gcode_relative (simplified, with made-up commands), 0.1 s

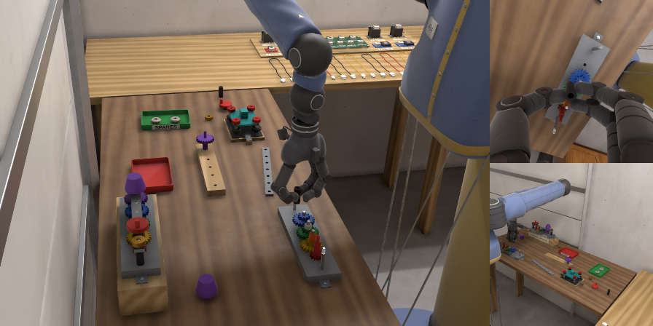R 521 139 119, 0 0 -100, -92 -38 1, 6, tips 0 -18 159, 15 14 161, -15 9 159. Base. Camera 884 1310 915, -17 -85 -50, -98 18 2

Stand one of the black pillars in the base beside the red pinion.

G91 G1 X-4.5 Y23.8 Z1.5 A0.0 B0.0 C0.0 S0.0
